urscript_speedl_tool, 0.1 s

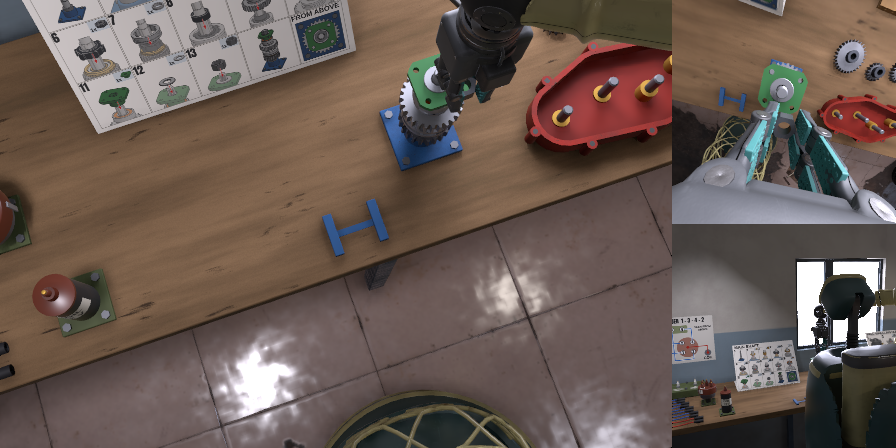R 148 809 332, 1 100 -1, 95 -1 33, 24. Base. Camera 1822, 0 98 20, 100 0 0

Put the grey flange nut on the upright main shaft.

speedl(in_tool([0.022, -0.032, 0.022, 0.00, 0.00, 0.00]), a=5)
rq_move(255)
set_base([0.000, 0.000, 0.00])
